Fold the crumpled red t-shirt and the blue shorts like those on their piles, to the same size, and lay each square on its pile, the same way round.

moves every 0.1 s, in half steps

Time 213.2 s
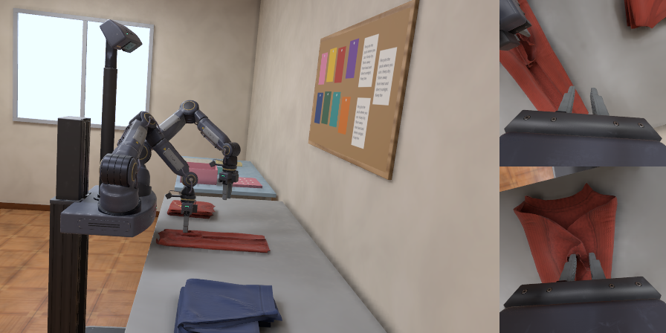C510 R444663693502598483488517598024e388549697 L484630726500600500539500592030e427534765

R499470502520500504506
R498462499521498503500
R501458496521494503500e524442460
R508456488514486502500
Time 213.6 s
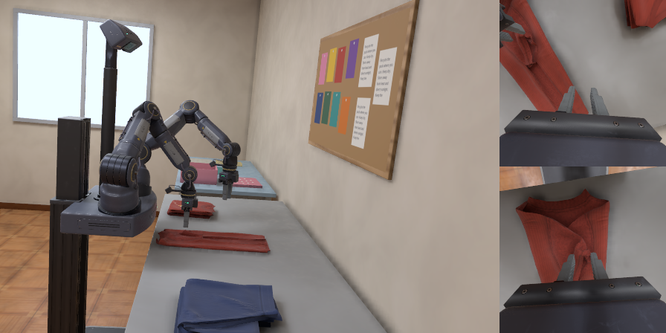C510 R444656693500600498486502599030e394537689 L484630726500600500539500592030e427534765

R518458476504478501500
R531458464500472500500
R543456453500472500500
R550458445500474500500
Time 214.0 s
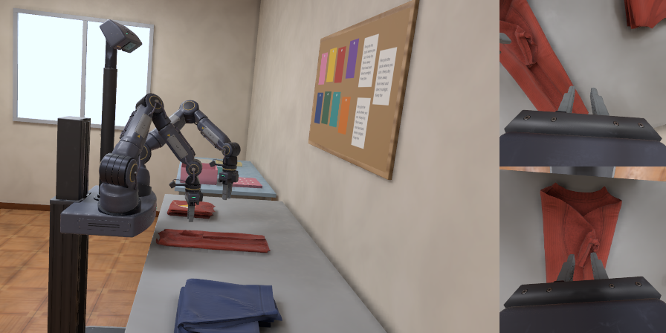C510 R450647686500600500468500595030e399529682 L484630727500600500539500592030e427534765

R548464444500478500500
R542470452500482500500
R533476462498488499500
R518486479498494499500e510498495
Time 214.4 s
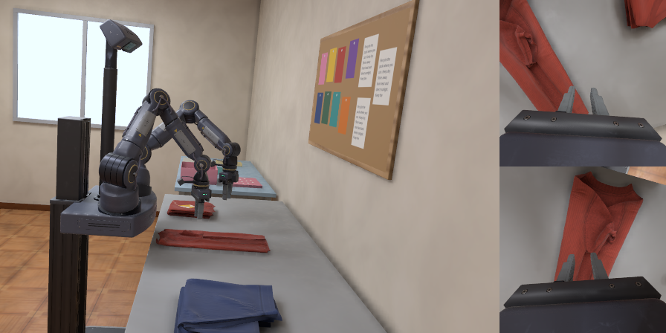C510 R459641676500600500456500590030e407524674 L484630726500600500539500592030e427534765

Re503504503
R498500499
R498500499500500500500
hold
L503498500501500498500
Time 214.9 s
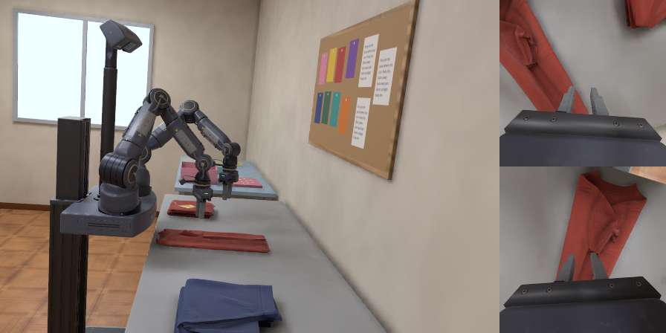C510 R460640676500600500455500589030e407524675 L484630726500600500539500592030e427534765

L513500501502498494500
L527500502503498487500
L544500504503496481500
L559498506504496477500
